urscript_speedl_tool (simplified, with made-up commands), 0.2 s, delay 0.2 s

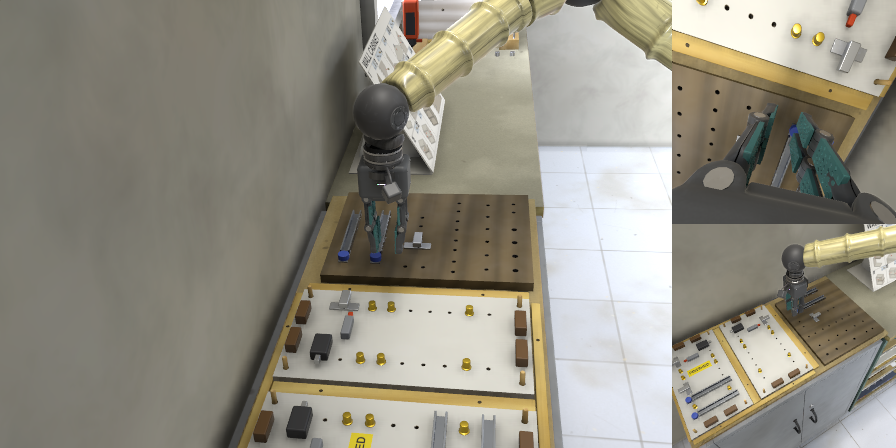R 30 680 1063, 0 100 0, -98 0 18, 29. Base. Camera 777, -4 52 85, 100 9 0

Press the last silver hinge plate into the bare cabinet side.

speedl(in_tool([-0.117, -0.066, 0.026, 0.00, 0.00, 0.00]), a=5)
rq_move(190)
set_base([0.000, 0.000, 0.00])
